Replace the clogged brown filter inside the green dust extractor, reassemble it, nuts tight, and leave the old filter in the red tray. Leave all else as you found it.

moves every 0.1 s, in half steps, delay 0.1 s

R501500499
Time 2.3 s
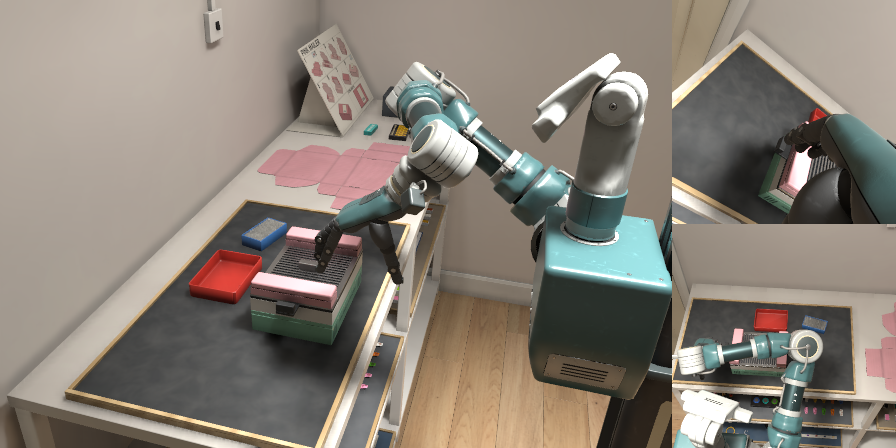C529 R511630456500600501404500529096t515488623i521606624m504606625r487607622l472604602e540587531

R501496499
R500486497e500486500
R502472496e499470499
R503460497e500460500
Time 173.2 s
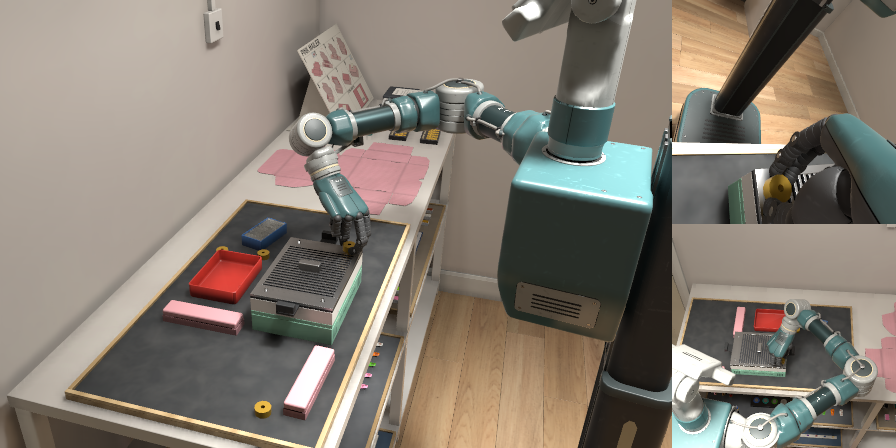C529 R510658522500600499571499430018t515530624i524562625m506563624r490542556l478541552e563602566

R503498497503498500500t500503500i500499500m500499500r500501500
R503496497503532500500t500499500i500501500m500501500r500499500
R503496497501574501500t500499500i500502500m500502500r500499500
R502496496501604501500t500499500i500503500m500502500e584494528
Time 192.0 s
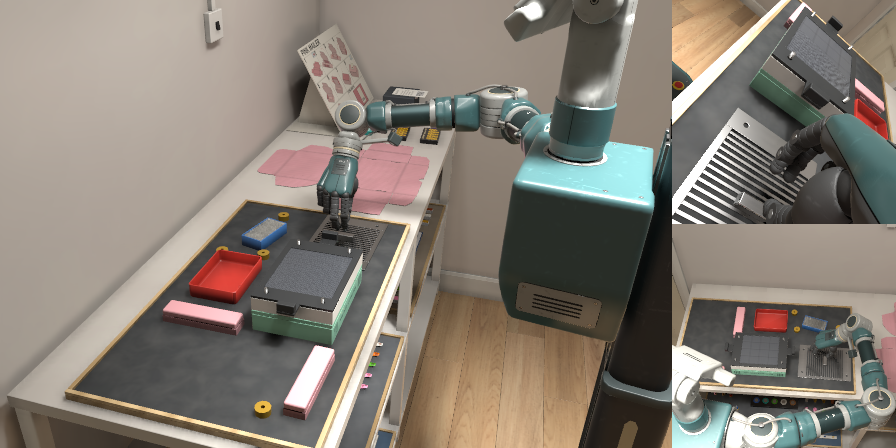C529 R507664562500600500470500405022t515528624i524565626m507566625r490540566l479539560e589605572

R478434419500498500500e486484500
R478440422500496500500e480484499
R481462427
R482486434
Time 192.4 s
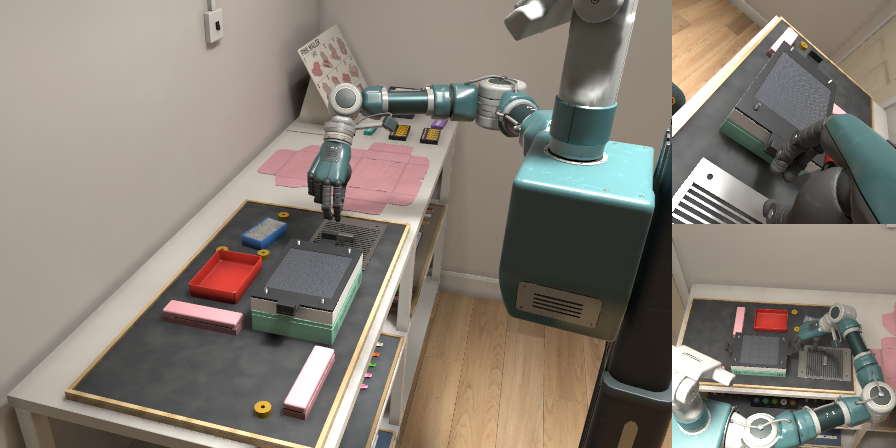C529 R502651545500600501472501404022t515528624i524565626m507566625r490540566l479539560e585601572

R489504450
R494514467
R498510483
hold
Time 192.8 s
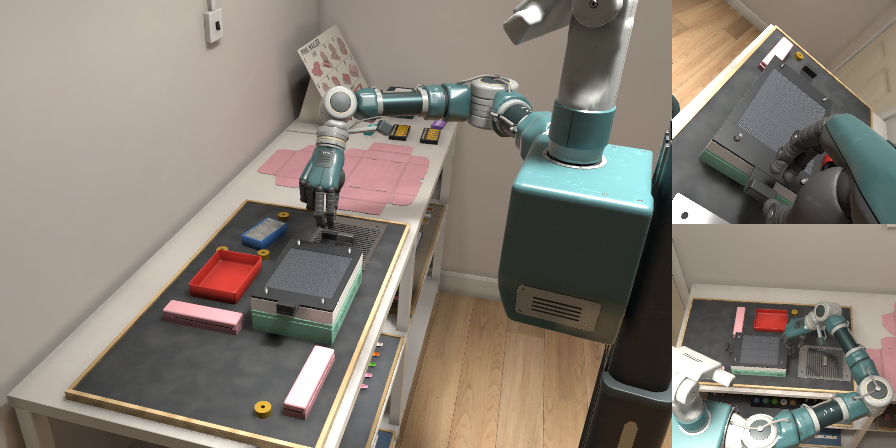C529 R500652536500600500472501404022t515528624i524566626m507566625r490540566l479539560e582602572

hold
hold
R503508500
R503518500
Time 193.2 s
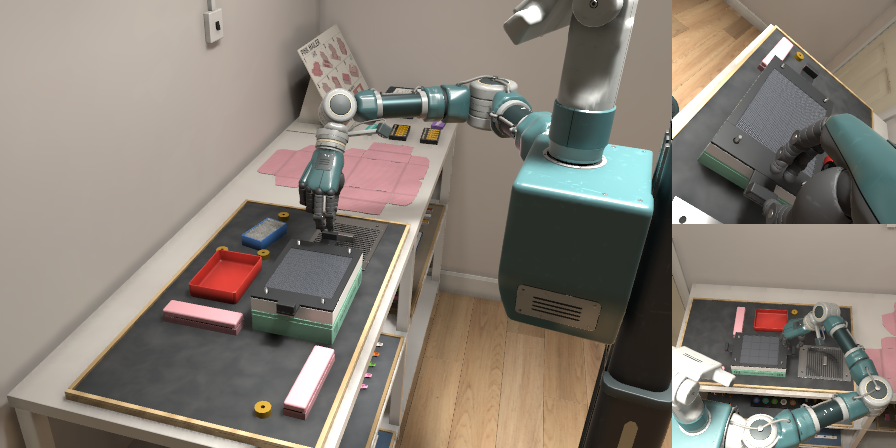C529 R500653536500600500472500404022t515528624i524566626m507566625r490540566l479539560e582603572

R503522500
R501524499500498500500t500502500i500498500m500498500
R500520497t501504499i500497499
R500516497t500501500i500498500
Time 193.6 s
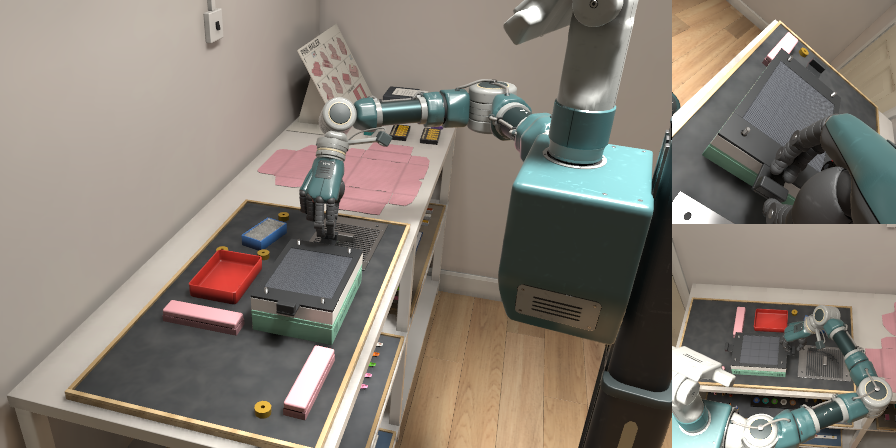C529 R500658536500600500473500404019t515530624i524564625m507564625r490540566l479539560e582605572

Rt500505499i499497499m500498499r500500499
R503502497t501512497i499494498m499495498r500500497l500500498
Rt500502500i500497500m500497500r500500501l500499500
Rt500500501i501498501m500497501r500500501l500500501
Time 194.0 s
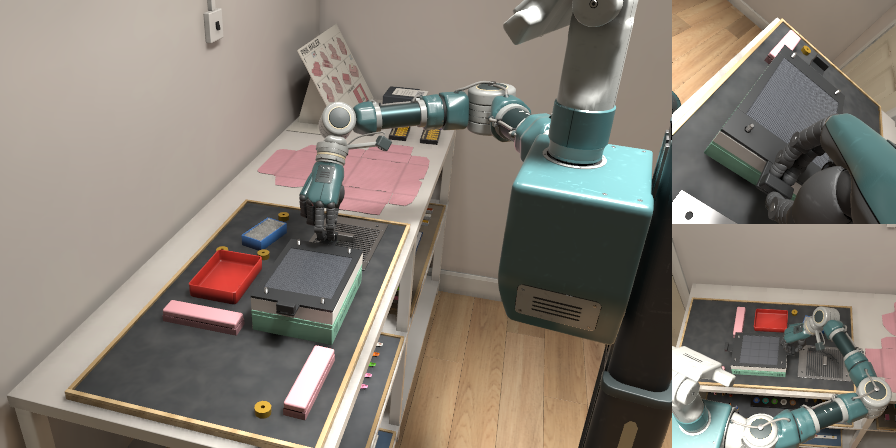C529 R500659536500600500473500404010t515536623i523560624m506561624r490540565l479539559e582605572

R500498497t500498501i500501501m500501501l500500501
Rt501508498i499498499m500498499r500500498l500501498
Rt502516494i499494497m500494496r500500497l501500497
Rt502520493i499490497m500490496r500500497l501500497
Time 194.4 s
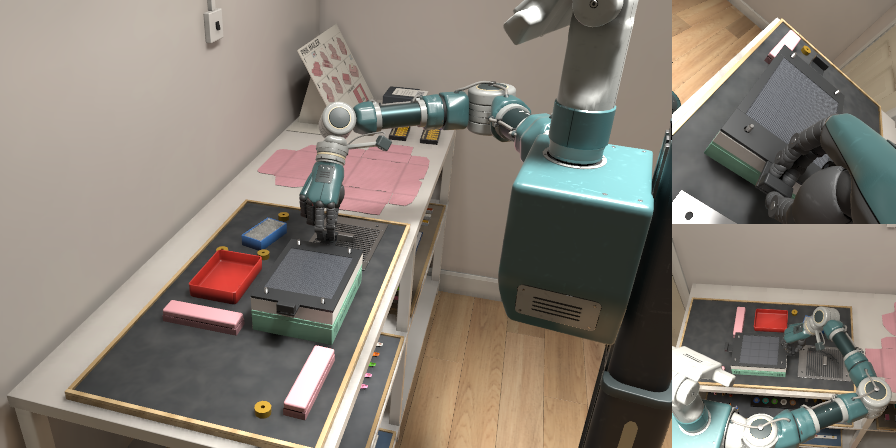C529 R500659536500600500473500404008t516537623i523560625m506560624r490540564l479539558e582605572

R500498497499500501500t501517494i499490497r500500497l501501497
R501494499489500505500m499491497r500500497l501500498
R503490503479500506500r500500497l500500498
R503484503476500506500r500500497l500500498
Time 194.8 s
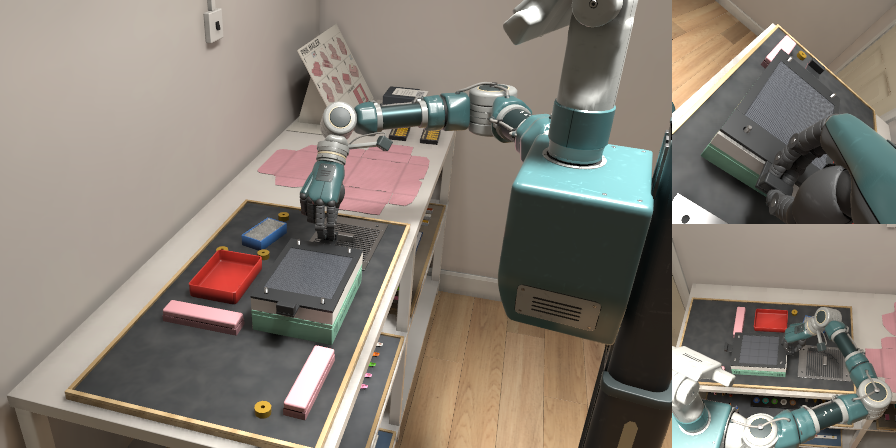C529 R500658537497600492473491404007t516537623i524559625m506559625r490540561l479539555e584606572

R503476500476500506500l500500498
R501462499483500505500r500501497l500501498e508496500
R501454499491500503500e504484502
R502468496496500501500
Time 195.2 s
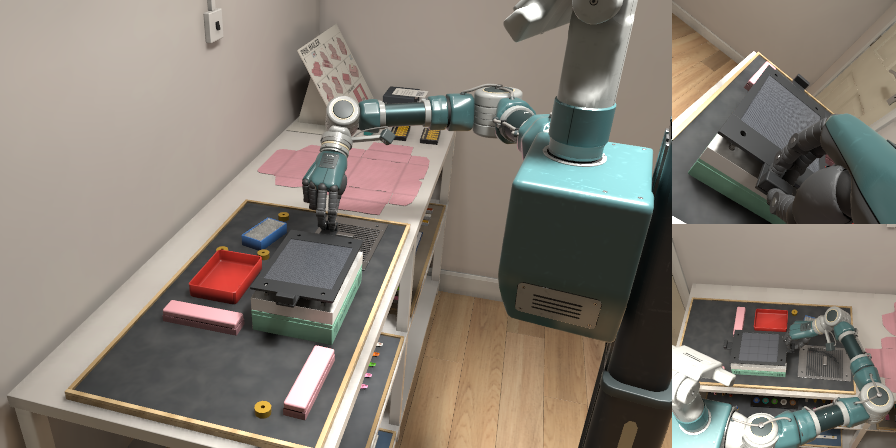C529 R500651537494598479474478406007t515538623i524560625m506560625r490541558l479540552e586605572

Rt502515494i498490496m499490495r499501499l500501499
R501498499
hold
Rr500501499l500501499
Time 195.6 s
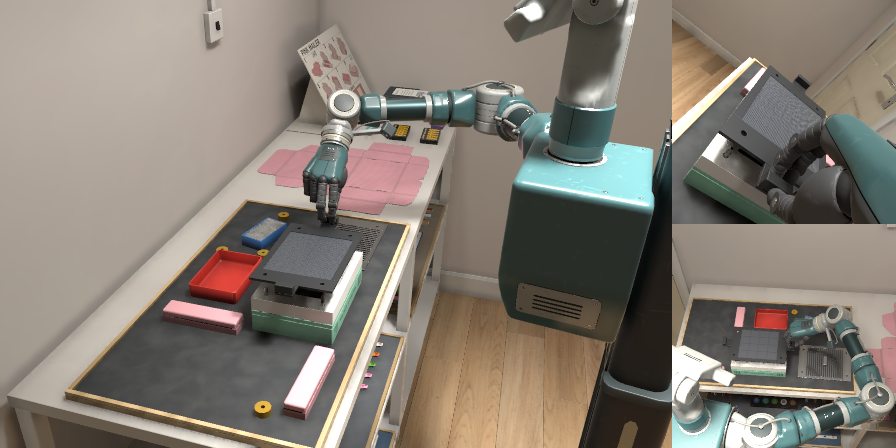C529 R500650537494597479474478406007t516538623i524560625m506560625r490541557l478541552e586605572

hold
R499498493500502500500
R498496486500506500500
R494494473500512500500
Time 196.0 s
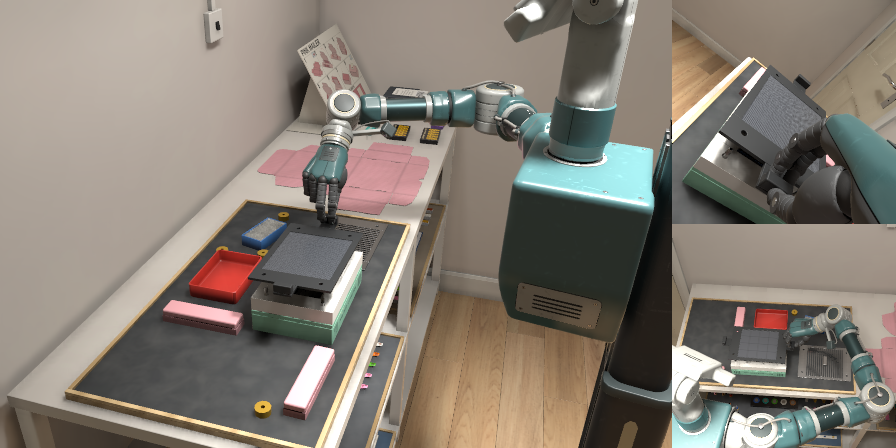C529 R500650536493597479472478407007t516538623i524560625m506560625r490542556l478542551e587605572

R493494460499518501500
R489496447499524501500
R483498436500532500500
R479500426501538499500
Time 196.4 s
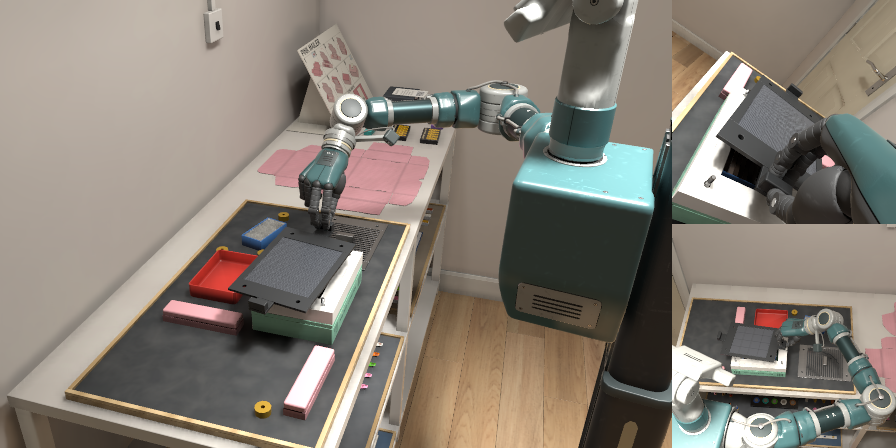C529 R497649525490597480455478413007t516538623i524560625m506560625r490542556l478542551e588605572

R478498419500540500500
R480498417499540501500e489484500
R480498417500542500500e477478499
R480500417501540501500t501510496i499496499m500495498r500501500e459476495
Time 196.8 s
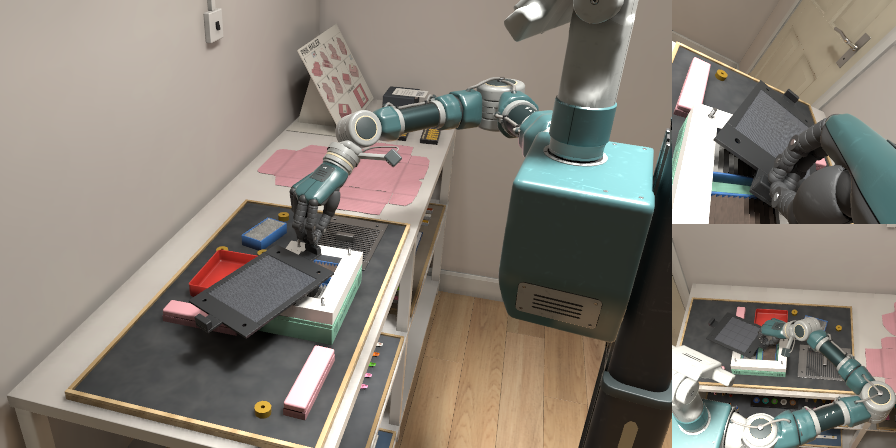C529 R492649508485598484431478431000t516546620i523554623m505552622r490542556l478542551e585602572

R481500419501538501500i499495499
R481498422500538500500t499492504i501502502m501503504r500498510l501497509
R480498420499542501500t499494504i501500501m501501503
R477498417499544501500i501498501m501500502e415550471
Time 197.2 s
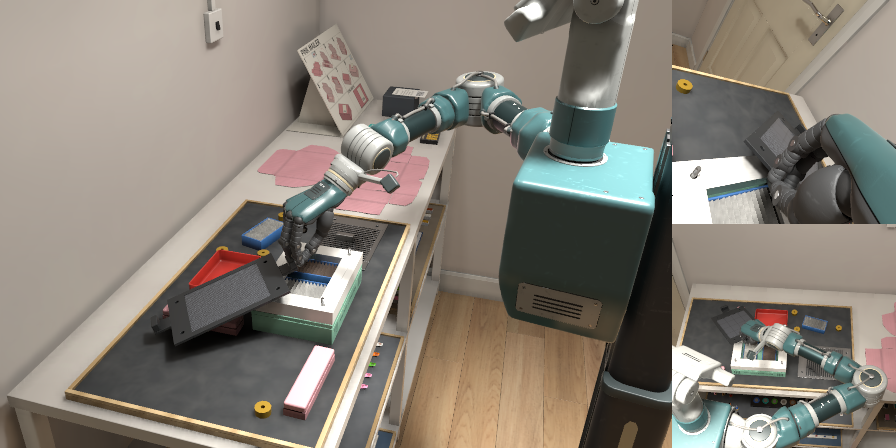C529 R488649493482598489417479449000t516543622i523555625m506553623r490541561l479540555e575599570

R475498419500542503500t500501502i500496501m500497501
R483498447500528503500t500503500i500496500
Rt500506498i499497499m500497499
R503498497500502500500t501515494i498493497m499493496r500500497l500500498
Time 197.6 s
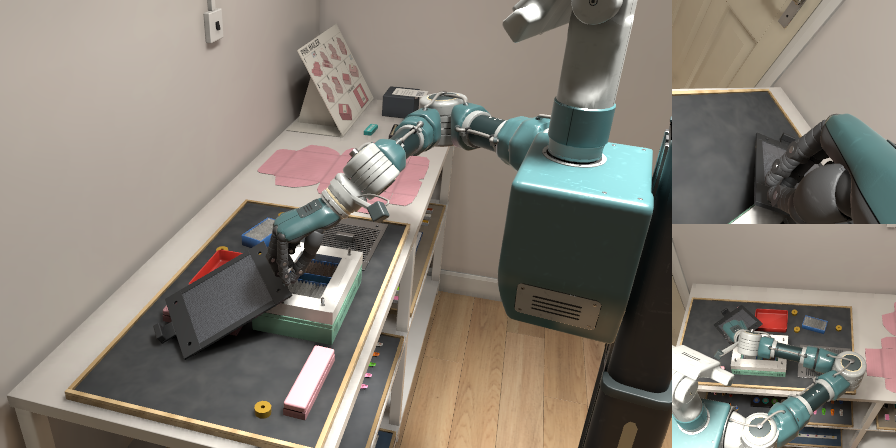C529 R483649480479597493407478471000t515542624i524552625m506551626r490540566l479539560e557608563

R503500500t501514495l501500497
R500500497t500504499i500498499m500498499r500500497
Rr500500498
R502488496t500501500i500501500m501500500l500500499
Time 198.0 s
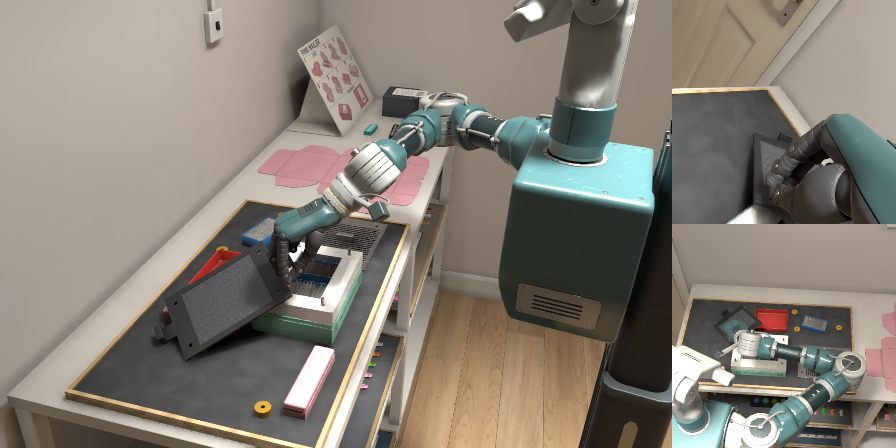C529 R484649480479598493407478471000t515543624i524552625m506551625r490540562l479539557e557608563

R501472499501500499500t500493500i500507500m500507500r500500501l500500501
R497468503506500492500t500486500i501513500m500514500r500500502l500500502
R491474511515498481500t500484500i500514500m500515500r500501503
R487482518522496471500r500500502l500500502
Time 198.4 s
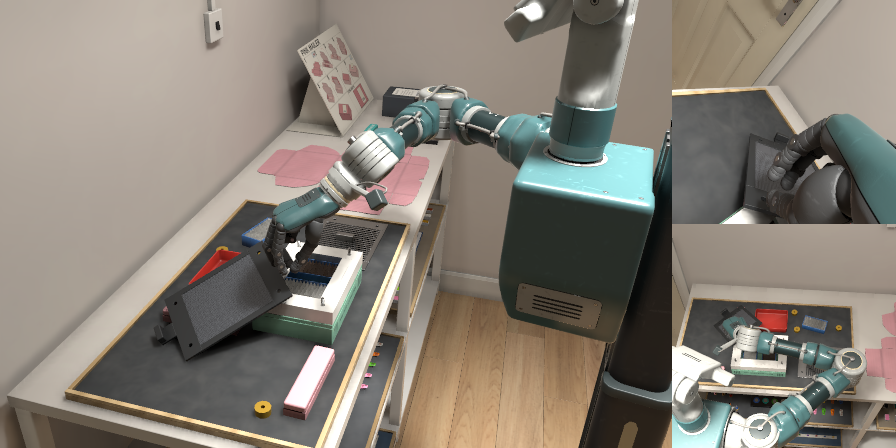C529 R483644481483599496406483470011t515534624i524561625m507561625r490540564l479539558e556604563

R484488524528494463500r500500502
R482492525531494460500i500501500
R481494526532494458500
R484498524531494463500
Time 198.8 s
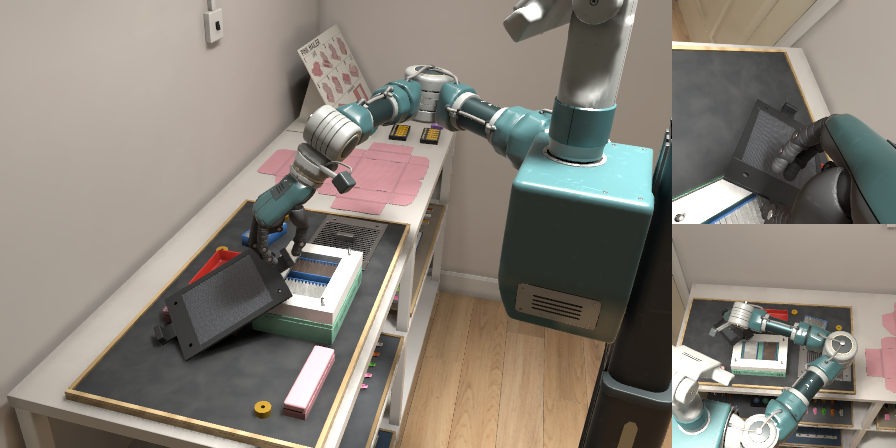C529 R480642488510598517407516466026t515526624i524567625m507568625r490540566l479539559e546593557

R488500519526496470500e459468459
R492502515520498478500
R495506510515498483500
R497506506509498492500
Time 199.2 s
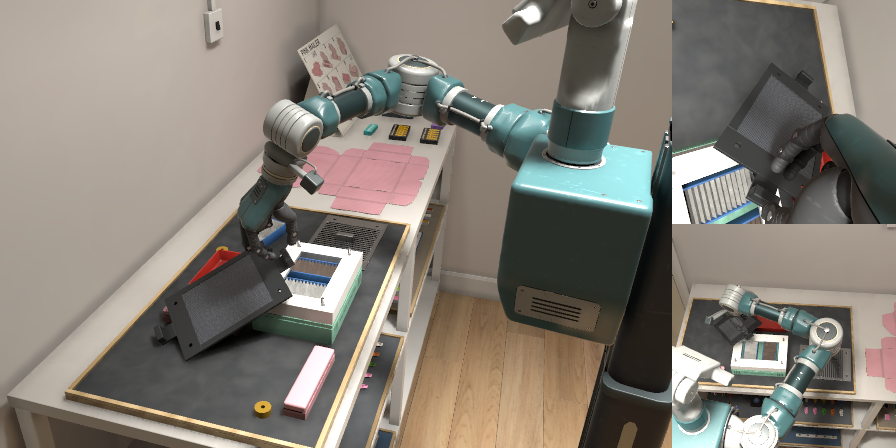C529 R478642493530589534414541469026t515526624i524567625m507568625r490540566l479539559e537587549

hold
hold
R502502496500500500500
R504508499499500499500t500503500i500499500m499499500
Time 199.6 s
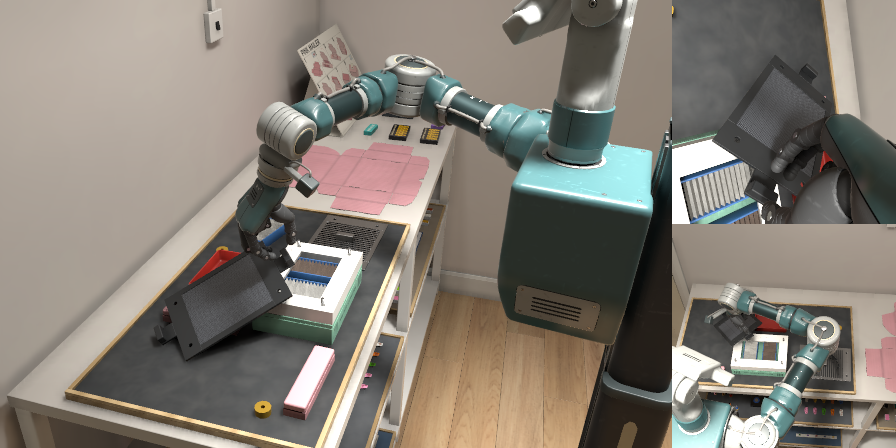C529 R478642494532587537416544469026t515526624i524567625m507568625r490540566l479539559e536586547

R507514502499502499500t500509498i499496499m499496499r500500498l500500499
R508518506499502499500t500503500i500499500m500499500r500499500l501500500
R510520507t500508498i500496499m500496499r500500498l500500498
R508518506t500499501i501498501m500498501r500500501l500500501
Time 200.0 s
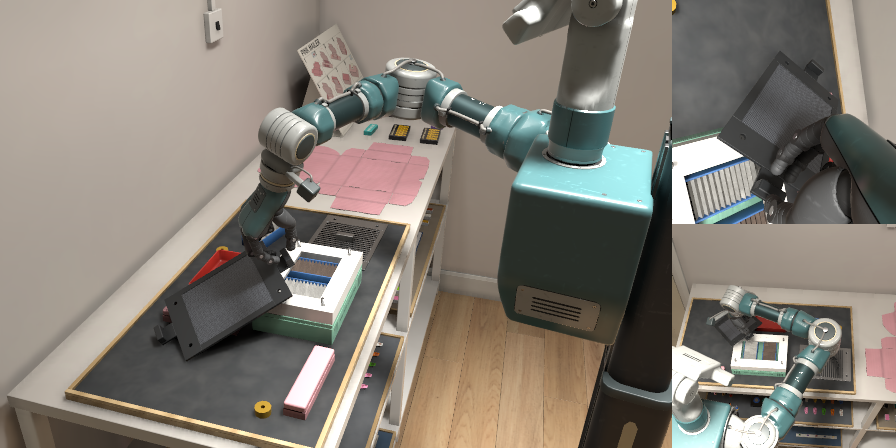C529 R480646495533587535416545469018t515532623i523565625m506565625r490540565l479539559e537589549

R506514503t500503500i500498500m500498500r500501500l499500500
R503508500t500497502i500501501m500500501r500500501l500500501
Rt500498501i499500500r500500501
R503500497i500500501
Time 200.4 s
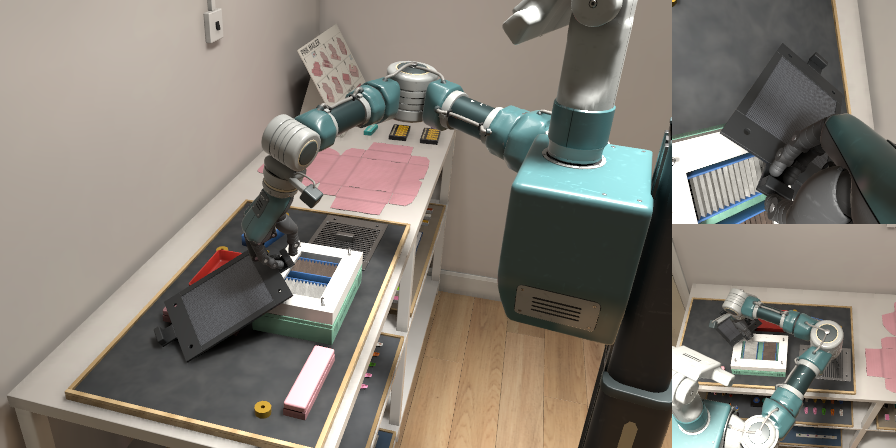C529 R480648496533587535416545469016t515532624i524564625m506563625r490540565l478539559e537590549

Rt500505500i500495500m500495500
Ri500495500
Rt500506500i500493500m500494500
Rt500501500i500494500m500499500
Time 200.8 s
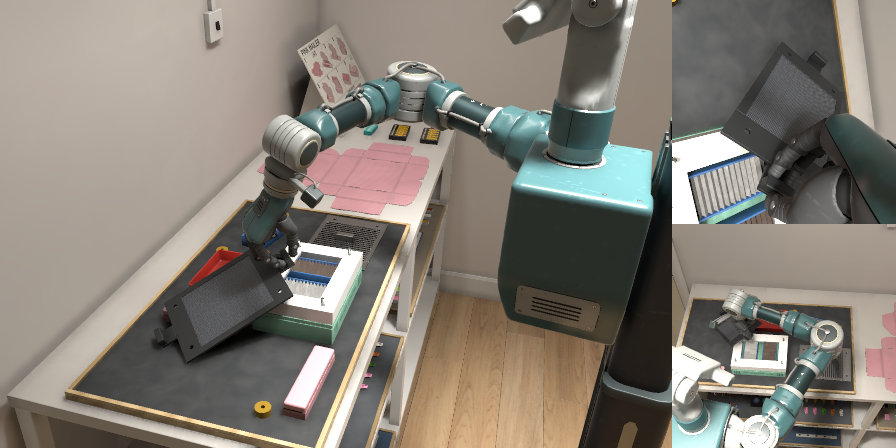C529 R481648496533587535416545469010t515535625i523560626m506560626r490540566l478539559e538590549

Rt500505499i500498499m500498499
Rt501514495i499495497m500494497r500500498l501500498
Rt502522491i498492496m499491495r500500497
Rt503523491i498490496m499490495l501500497
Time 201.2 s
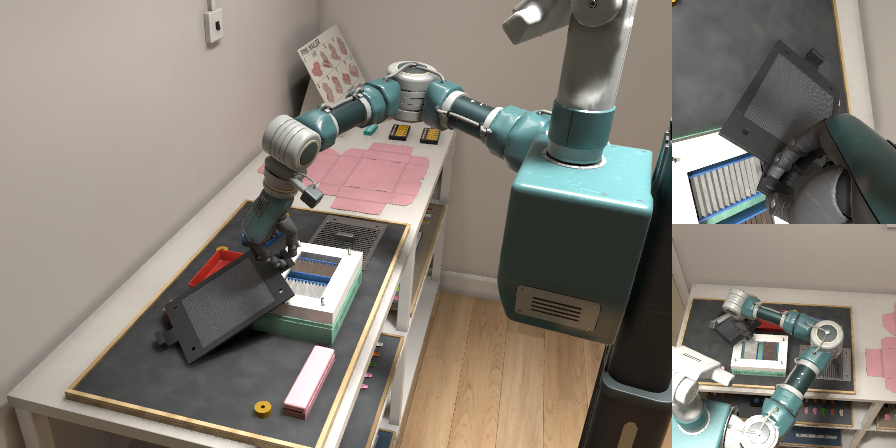C529 R481648496533587535416545469008t515536625i524558625m506559626r490540565l479539558e538590549

R501496499498498504500m499489495r500500497
R503494497492496515500t503521492i498489496r500500497l500500497
R504490499489496524500r500500497
R506488500488494528500r500500497l500501498
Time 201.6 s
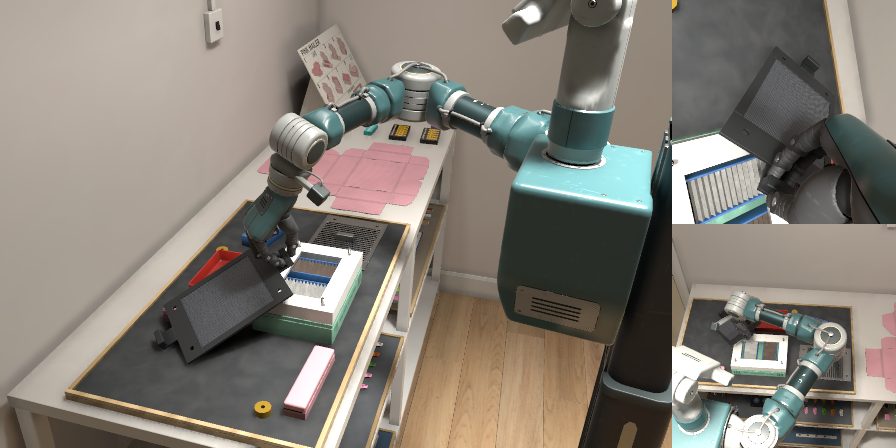C529 R481648496524592532413535466007t515537624i524558625m506559626r490540561l479539555e542591553

R506488500485496528500r500500497l500501498
R506490500479500525500
R504492502477502525500r500501498l500501498
R504494502474504525500e556524533
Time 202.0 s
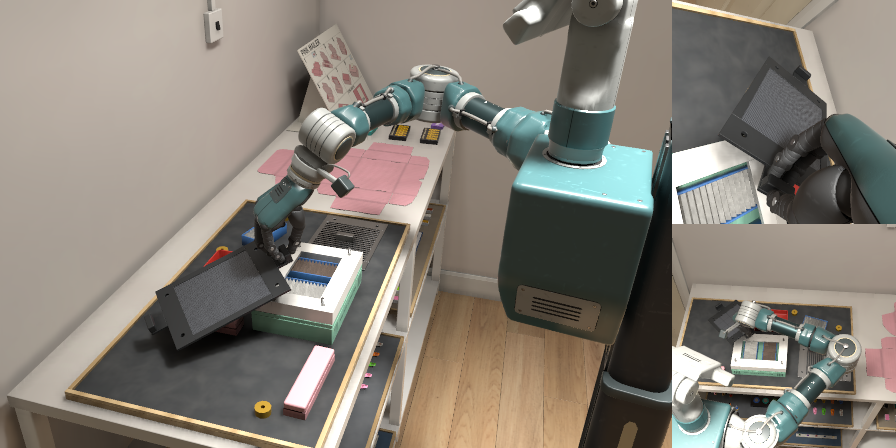C529 R481646496504598519408511461007t515537624i524559626m506559626r490540558l479540553e552595561

R504496502474504525500
R504498502474504525500t503520492m500488494r499501499l500501499
R506500500478504523500
R504500499482502519500
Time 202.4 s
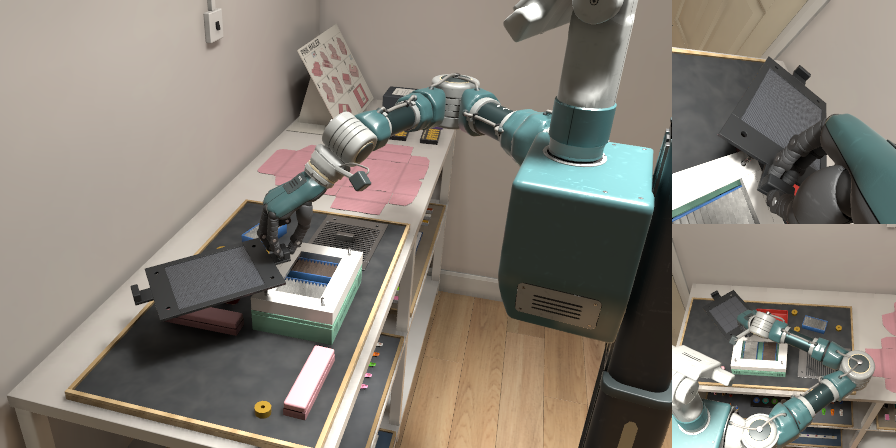C529 R481645496487599500407488464006t515538624i524559626m507559626r490541557l478542551e564601567

R501498499485502514500r500501499
R501500499490502510500
R503500497494500505500
hold
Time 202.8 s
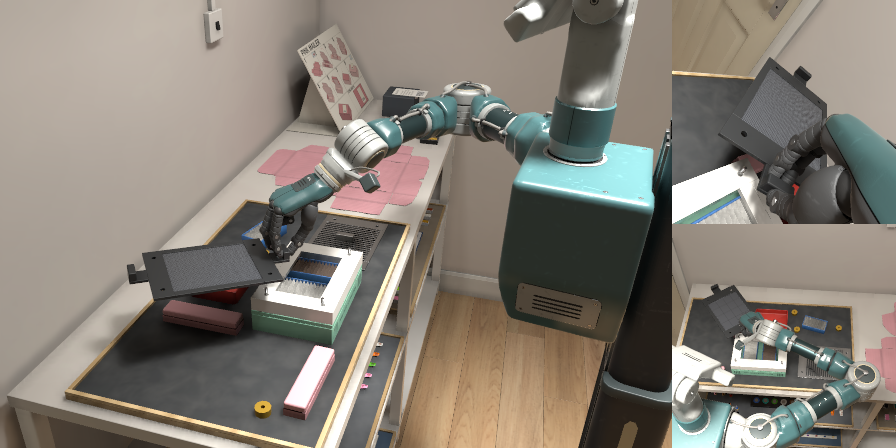C529 R481645496480598493408478467006t515538624i524559626m507559626r490542556l478542551e569604568

hold
hold
R499502490500504500500
R498502477500508500500
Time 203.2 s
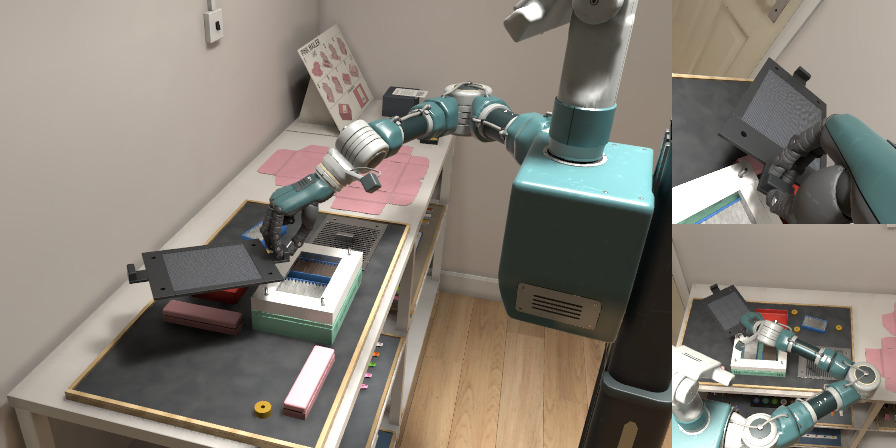C529 R481645496479598492408478468006t515538624i524559626m507559626r490542556l478542551e569605568

R495504463500514500500
R494506450501518499500
R492508433501524499500e425512464
R490508422501530499500
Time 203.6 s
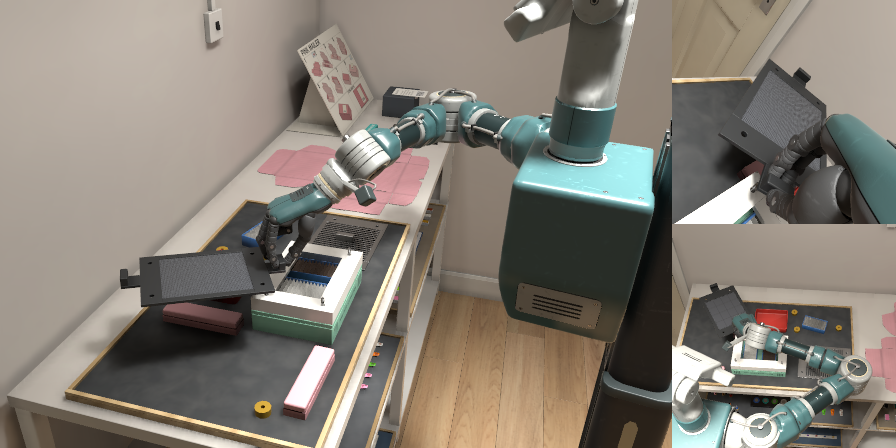C529 R479647486480598495404480480006t515538624i524559626m507559626r490542556l478542551e557608563

R488508415501534499500
R488512412500534497500
R490524413500532497500e406524410
R490538419501530499500e421528407
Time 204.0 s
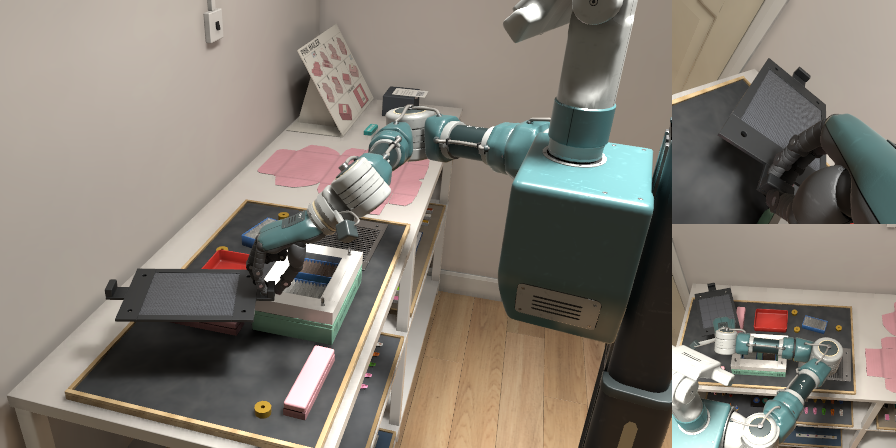C529 R477651467482598500402482504006t515538624i524559626m507559626r490542556l478542551e535612545

R491554429501528499500e439538412
R492562436499526499500t503519493i498488495m498487494r500501500e456542421
R495562445499522499500
R494556450500518500500
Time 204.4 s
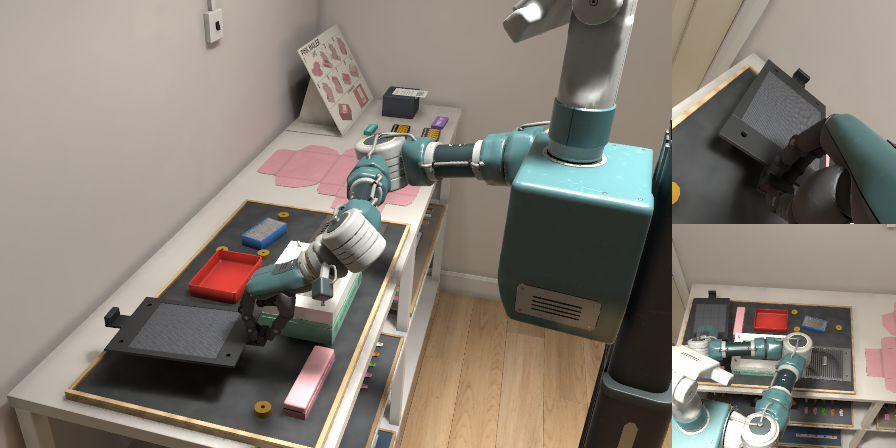C529 R475663454484599504404484524006t516537624i524559626m506559626r490543556l478542551e524621527

R497544462500514500500
R498532474500510500500
R499530487500504497500
R499530496499500493500
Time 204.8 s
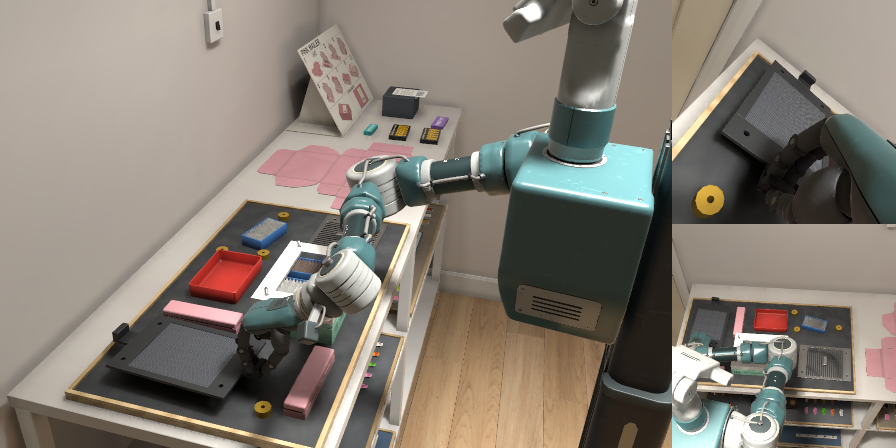C529 R474672448486599505406485531006t516537624i524559625m506559626r490543556l478542551e522627519

R500528500496500490500
R500522500495500486500
R499516499495500486500e501500501
R497512500495500486500
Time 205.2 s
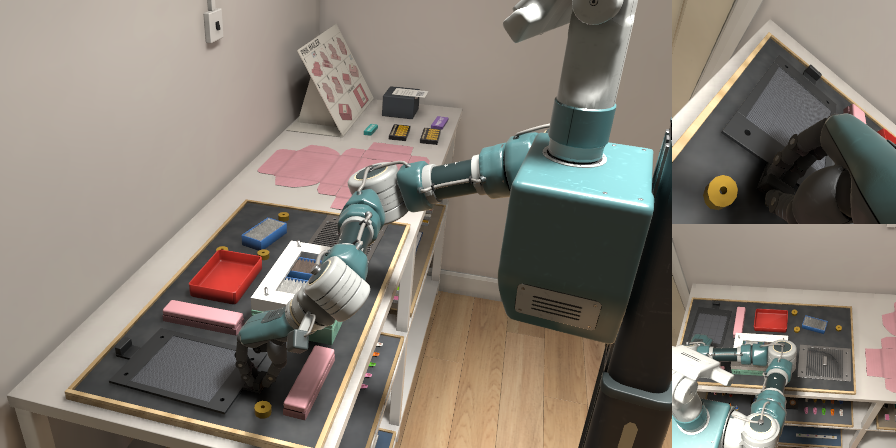C529 R474677448494600502405494531006t516537624i524558625m505558625r490543556l478542551e523629519

R500506500497500491500
hold
Rt502521492m500490495
hold
Rt501516494i498491497m500492496
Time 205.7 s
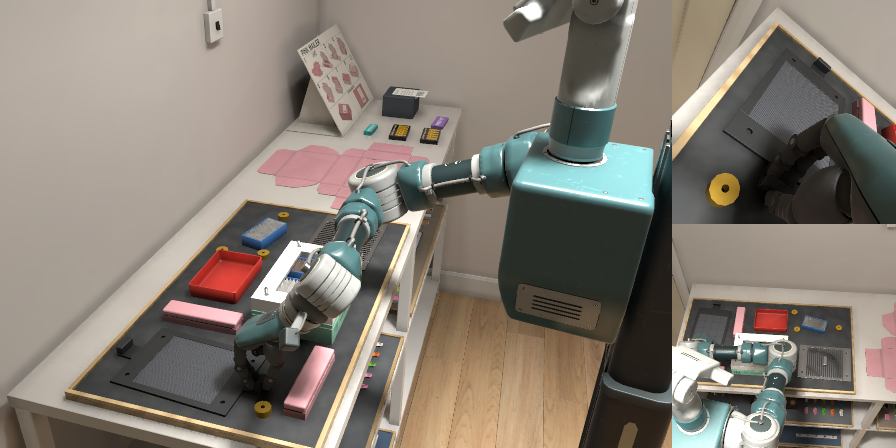C529 R474678448499600500405499531007t516536624i524558625m506558625r490543556l478542551e523629519

Rt500505498i499497499m500497499
Rt500499500i500501500m499500500
Rt500499500m499501500
Rt500499500i500502500m500502500
Rt500498500i500503500m500503500
Rt500494500i500506500m500506500r500499501l500499501
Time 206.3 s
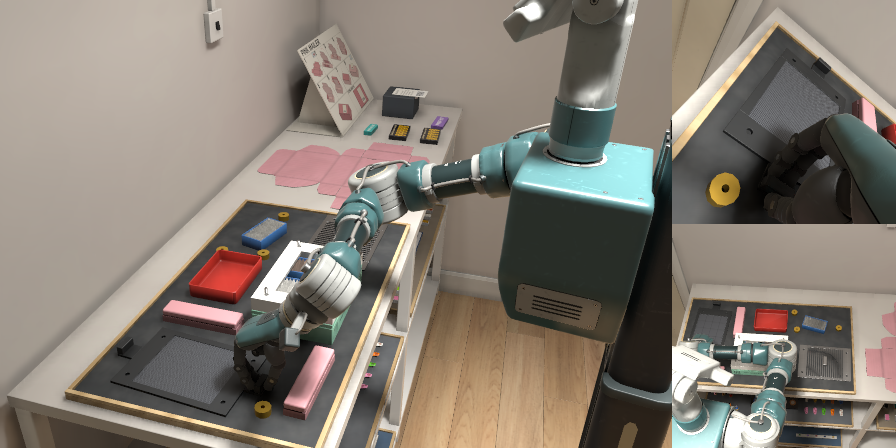C529 R474678448499600500405499531012t516533625i524560625m506560625r490543556l478542551e523629519

Rt500495500i500507500m500506500r500500503l500500503
Ri500506500m501504500r500499504l501498505
Ri500504500r500499503l500499503
R500498497i500501500r500497504l501498505
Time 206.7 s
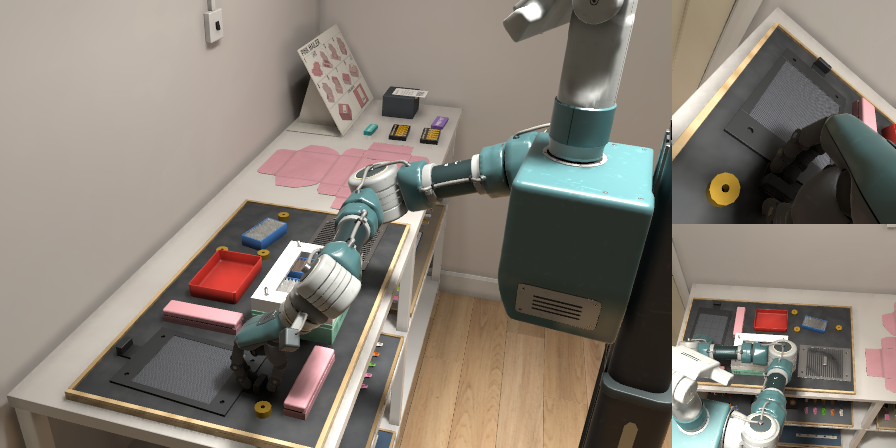C529 R474678448499600500405499531022t515529625i524567625m506565625r490542560l478540555e523629519

R500488497i500499500r500498504
R501476499t500497499i500502500m500504500l501499503
R501468501t500491499i500507500m500509500r500500502l500500502
R501464507t500487500i500511500m500512500r500500502
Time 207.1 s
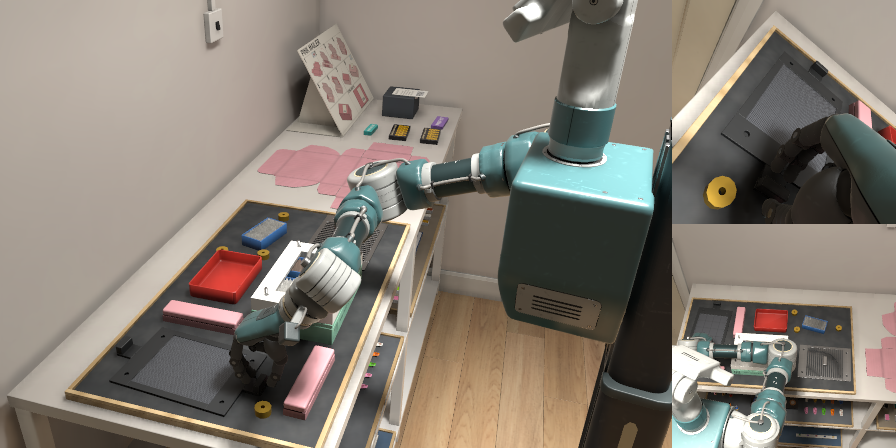C529 R474674448499600500405499531029t515526624i524570625m506569625r490540564l479539559e523627520

R502456523500500497500
R504452545
R504448571499498496500e522466564
R505446589e534462580
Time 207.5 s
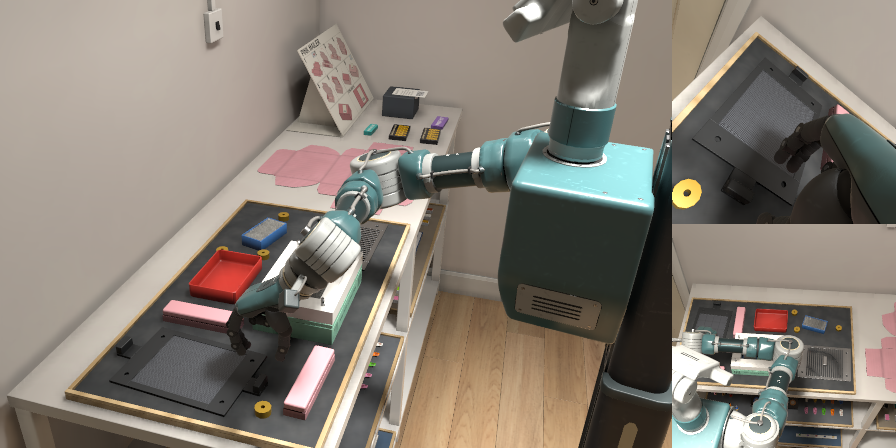C529 R474665455501600500405501531047t515516624i524578625m506578625r490540566l479539560e523624524

R506446596499498496500e543464580
R506448596499498496500e550466579
R504456598499498496500
R504466601499498496500
